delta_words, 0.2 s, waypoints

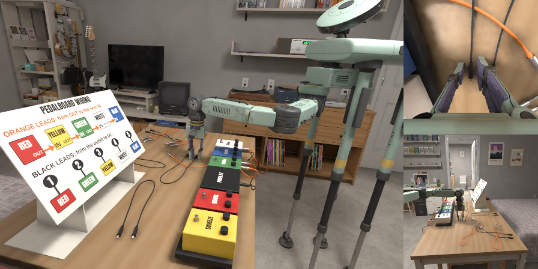R -8 438 954, 0 100 0, -97 0 25, 24. Base. Camera 1216, 2 33 94, 100 -5 0

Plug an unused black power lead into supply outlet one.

R right 0 tipaway 0 close 24
